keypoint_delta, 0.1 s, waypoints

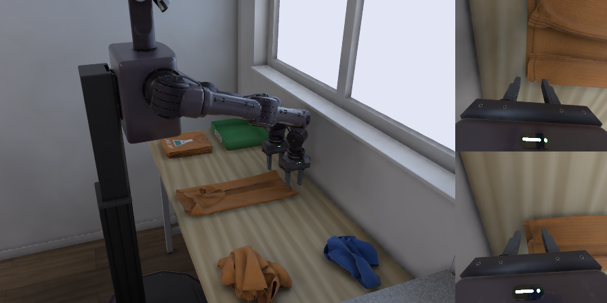R 258 841 1365, 0 100 0, -93 0 -37, 44. L 198 841 1511, 0 100 0, -93 0 -37, 44. Base. Camera 892, -1 45 89, 100 1 0

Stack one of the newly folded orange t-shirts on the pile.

R499514502502500500502500500 L502516498 B500500500
